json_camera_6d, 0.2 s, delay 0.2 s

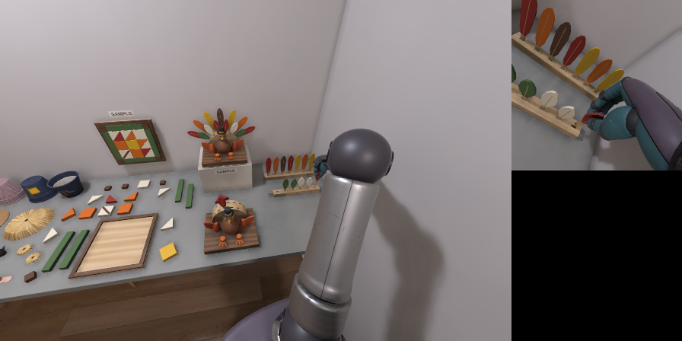R 290 20 869, 0 72 69, -16 -69 71, 0, tips 15 40 125, 23 55 125, 7 54 126, -9 40 58, -21 40 53. Base. Head -20 40. Camera 681, 0 -77 -64
{"arm": {"position": [0.290, 0.020, 0.869], "rotation": [-0.987, 0.109, -0.120, -0.162, -0.686, 0.709], "gripper": 0.000, "thumb": [0.015, 0.040, 0.125], "index": [0.023, 0.055, 0.125], "middle": [0.007, 0.054, 0.126], "ring": [-0.009, 0.040, 0.058], "little": [-0.021, 0.040, 0.053]}, "base": [0.000, 0.000, 0.000], "head": [-0.342, 0.697]}

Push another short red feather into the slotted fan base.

{"arm": {"position": [0.289, 0.018, 0.866], "rotation": [-0.987, 0.108, -0.120, -0.161, -0.685, 0.710], "gripper": 0.000, "thumb": [0.016, 0.057, 0.119], "index": [0.022, 0.047, 0.122], "middle": [0.006, 0.044, 0.121], "ring": [-0.010, 0.042, 0.056], "little": [-0.022, 0.042, 0.051]}, "base": [0.000, 0.000, 0.000], "head": [-0.339, 0.699]}
